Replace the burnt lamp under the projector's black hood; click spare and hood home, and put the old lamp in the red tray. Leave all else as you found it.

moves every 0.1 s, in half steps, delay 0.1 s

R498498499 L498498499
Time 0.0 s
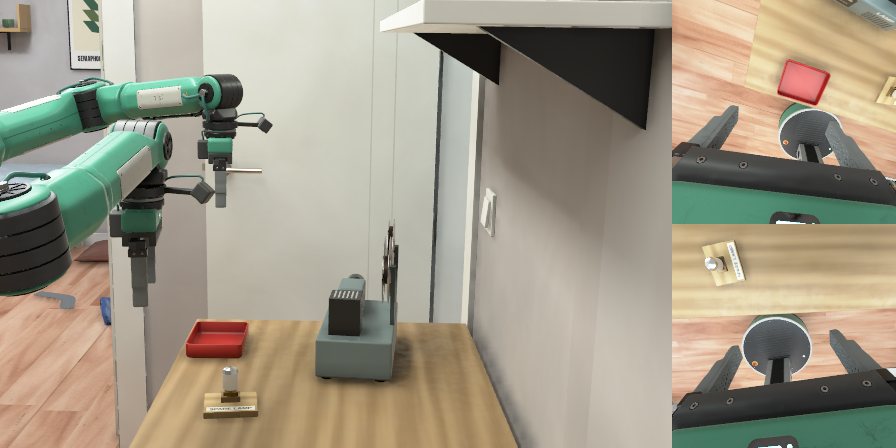C512 R431594555500600500512500401110e418551464 L442581680500600500513500401111e362538728

B504503500
B515511500
B528519500
B536525500
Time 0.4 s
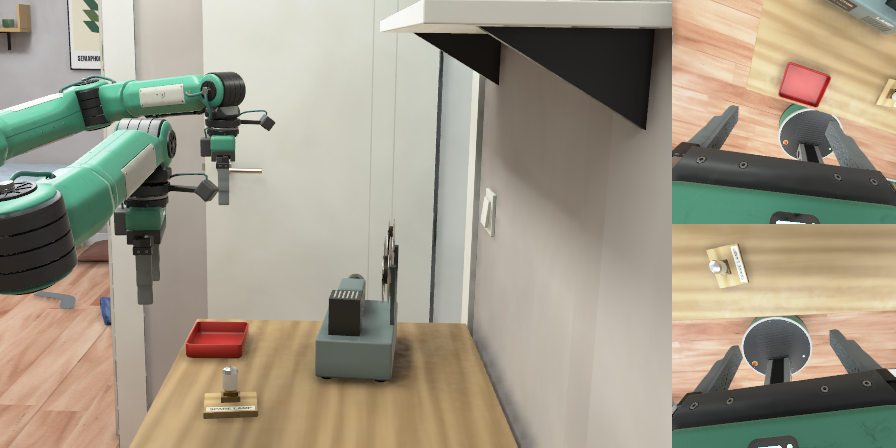C512 R436593559500600501512501401110e424551469 L447580684501600501513501401111e368538733

B538526500
B532523500
B520514500
hold
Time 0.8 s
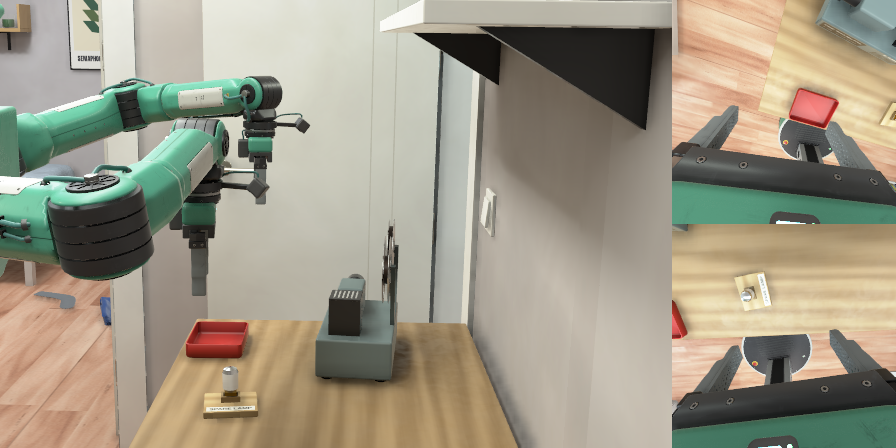C512 R450594573499600499512500401110e436551481 L462583698500600500513500401111e380538744

hold
R494498490
hold
hold
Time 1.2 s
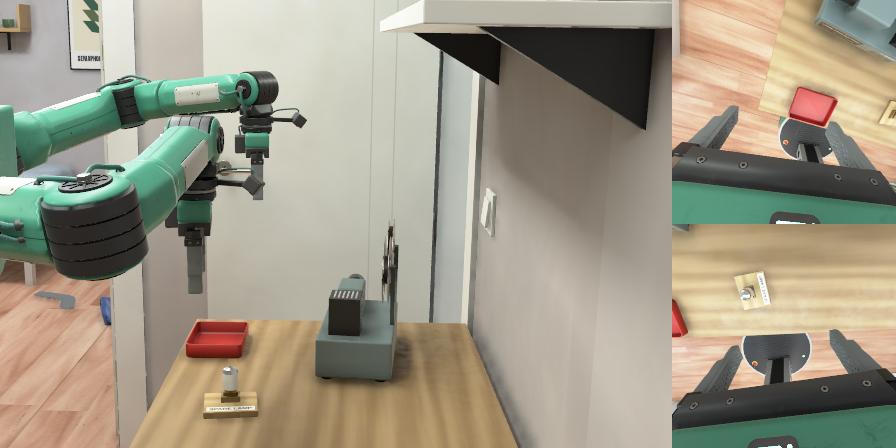C512 R449594571500600500512500401110e435551480 L460581696500600500513500401111e380538744

hold
hold
hold
hold
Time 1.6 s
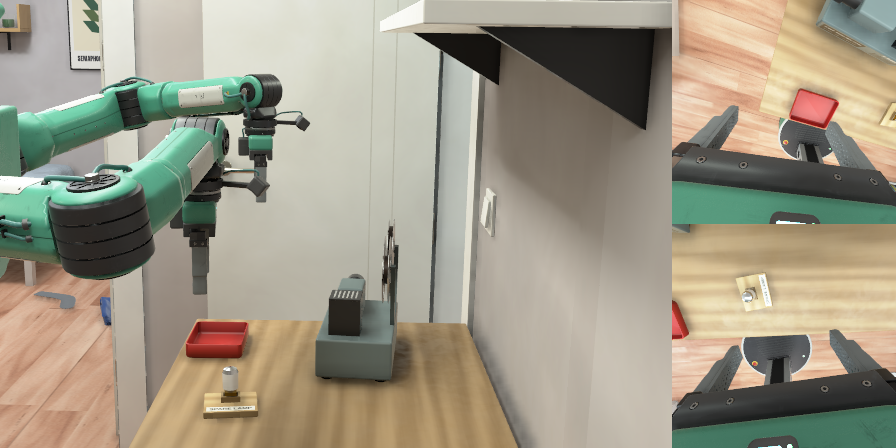C512 R449594571500600500512500401110e436551480 L460581697500600500513500401111e380538744

L499498498
L501500496
L507504487
L515510473500502500496
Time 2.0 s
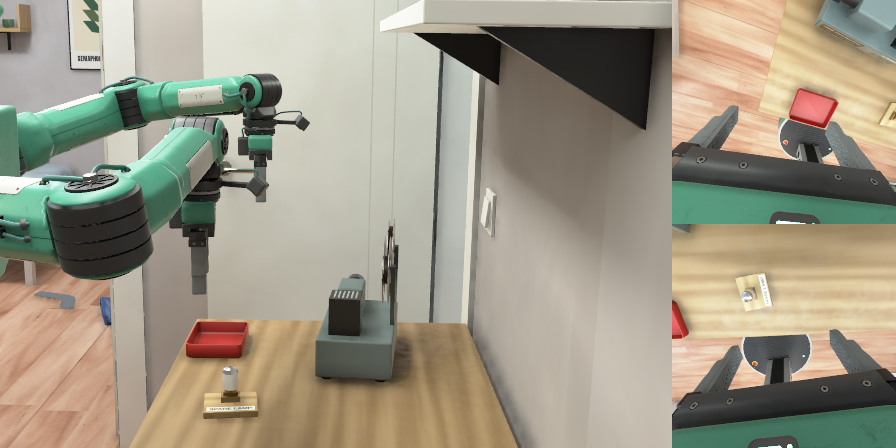C512 R449594571500600500512500401110e436551480 L461582696500600500513500401111e381538743

L529516454
L541524438500504500493
L550530428500508500500
L553532423501510498496
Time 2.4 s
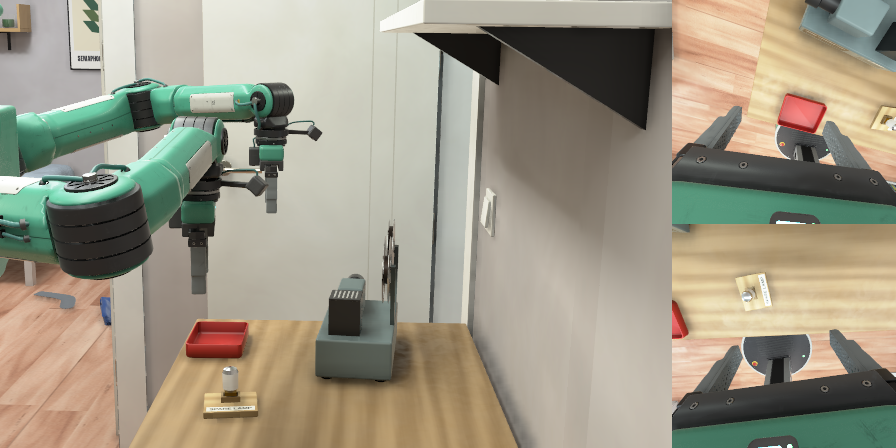C512 R449594571500600500512500401110e436551480 L470587683500600500509500400103e393539736

L554532421501510498500e571506442
L554532421500510500496e570506436
L554532421500510500500e567510433
L554534421501510498496e564514430
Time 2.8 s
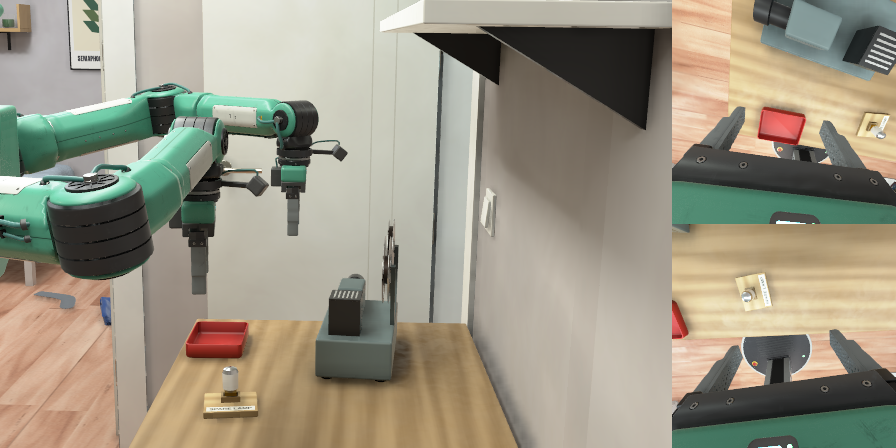C512 R449594571500600500512500401110e436551480 L483595666499600500501500400095e408541723

L554534421501508498500e563518423
L553532423498508499496e557520422
L553532423498510499500
L551532424501510498497
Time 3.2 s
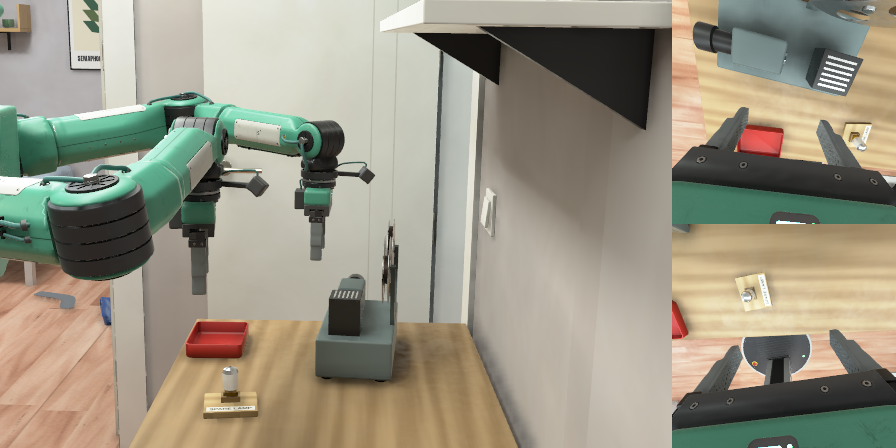C512 R449594571500600500512500401110e436551480 L495603649499600500494500400087e421544706

L547528432501508498500
L537522444
L524514463
L513508481
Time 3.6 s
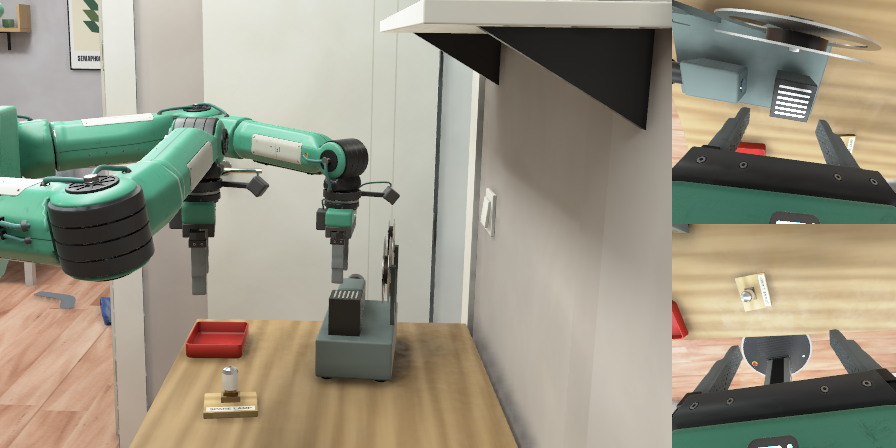C512 R449594571500600500512500401110e436551480 L505609635499600500491500400084e428548691

L504502493
hold
hold
hold
hold
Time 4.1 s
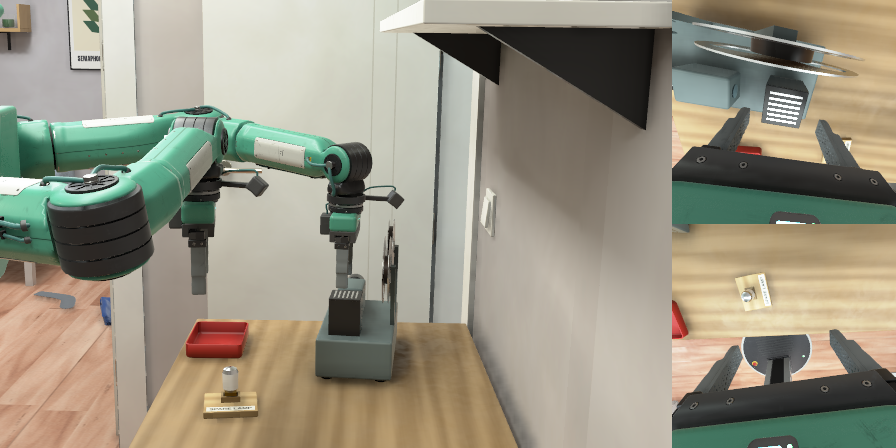C512 R449594571500600500512500401110e436551480 L505609635500600500491500400084e429549690

L497496503
L495494503
hold
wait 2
L499510502500502500500
